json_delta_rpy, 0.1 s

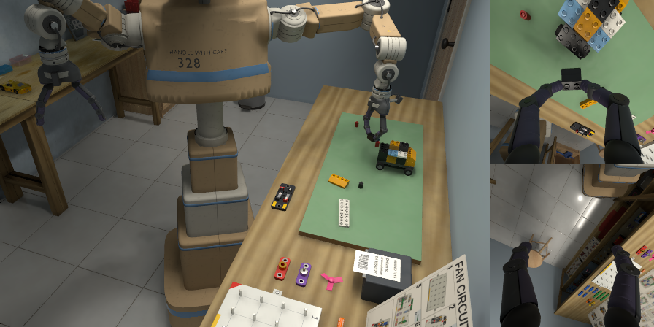R 403 -369 403, 0 0 -100, 0 100 0, 126, tips 0 -74 146, 0 74 147. L 204 554 156, 0 -1 -100, 98 20 0, 25, tips 0 20 145, 0 -21 146. Base. Camera 1369 -84 892, -81 13 -57, 16 99 0

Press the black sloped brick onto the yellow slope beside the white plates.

{"left": {"position": {"x": 6.0, "y": 23.5, "z": 0.9}, "rotation": {"roll": 0.2, "pitch": 0.2, "yaw": -6.4}, "grip": 0.08}}
